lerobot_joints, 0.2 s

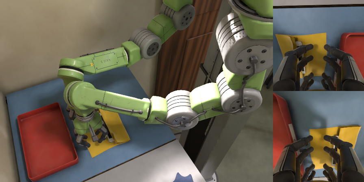R joints -21 -12 65 50 133 129 -33, 483 -46 42, -1 0 -100, -99 -13 1, 28, tips 18 -22 147, 18 22 146, -18 23 146, -18 -22 146. L joints -19 -12 56 64 128 138 -26, 469 67 42, -1 0 -100, 99 13 -1, 28, tips 18 22 147, 18 -22 147, -18 -22 146, -18 22 146. Torso joints 813. Base. Camera 443 539 820, -19 -63 -75, -96 28 1
{"right_j1.pos": -20.8, "right_j2.pos": -11.6, "right_j3.pos": 64.7, "right_j4.pos": 49.7, "right_j5.pos": 133.4, "right_j6.pos": 129.3, "right_j7.pos": -33.1, "right_grip.pos": 22, "right_thumb_x.pos": 18.4, "right_thumb_y.pos": -22.0, "right_thumb_z.pos": 146.5, "right_index_x.pos": 18.4, "right_index_y.pos": 22.1, "right_index_z.pos": 146.4, "right_middle_x.pos": -18.4, "right_middle_y.pos": 22.6, "right_middle_z.pos": 146.4, "right_ring_x.pos": -18.4, "right_ring_y.pos": -22.3, "right_ring_z.pos": 146.4, "left_j1.pos": -18.7, "left_j2.pos": -12.3, "left_j3.pos": 55.6, "left_j4.pos": 64.3, "left_j5.pos": 127.8, "left_j6.pos": 137.7, "left_j7.pos": -26.3, "left_grip.pos": 22, "left_thumb_x.pos": 18.5, "left_thumb_y.pos": 22.0, "left_thumb_z.pos": 146.7, "left_index_x.pos": 18.4, "left_index_y.pos": -22.0, "left_index_z.pos": 146.7, "left_middle_x.pos": -18.4, "left_middle_y.pos": -22.4, "left_middle_z.pos": 146.4, "left_ring_x.pos": -18.4, "left_ring_y.pos": 22.4, "left_ring_z.pos": 146.4, "t1.pos": 813.3, "forward.pos": 0.0, "left.pos": 0.0, "turn_left.pos": 0.0}

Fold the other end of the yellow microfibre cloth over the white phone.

{"right_j1.pos": -20.9, "right_j2.pos": -11.8, "right_j3.pos": 64.6, "right_j4.pos": 50.0, "right_j5.pos": 133.6, "right_j6.pos": 128.9, "right_j7.pos": -32.8, "right_grip.pos": 22, "right_thumb_x.pos": 18.4, "right_thumb_y.pos": -22.7, "right_thumb_z.pos": 146.5, "right_index_x.pos": 18.4, "right_index_y.pos": 22.4, "right_index_z.pos": 146.3, "right_middle_x.pos": -18.4, "right_middle_y.pos": 22.3, "right_middle_z.pos": 146.3, "right_ring_x.pos": -18.4, "right_ring_y.pos": -22.1, "right_ring_z.pos": 146.4, "left_j1.pos": -18.6, "left_j2.pos": -12.3, "left_j3.pos": 55.3, "left_j4.pos": 64.5, "left_j5.pos": 128.0, "left_j6.pos": 137.3, "left_j7.pos": -26.0, "left_grip.pos": 22, "left_thumb_x.pos": 18.5, "left_thumb_y.pos": 21.2, "left_thumb_z.pos": 146.9, "left_index_x.pos": 18.4, "left_index_y.pos": -21.9, "left_index_z.pos": 146.7, "left_middle_x.pos": -18.4, "left_middle_y.pos": -22.1, "left_middle_z.pos": 146.4, "left_ring_x.pos": -18.4, "left_ring_y.pos": 22.2, "left_ring_z.pos": 146.4, "t1.pos": 813.3, "forward.pos": -0.1, "left.pos": 0.0, "turn_left.pos": 0.0}
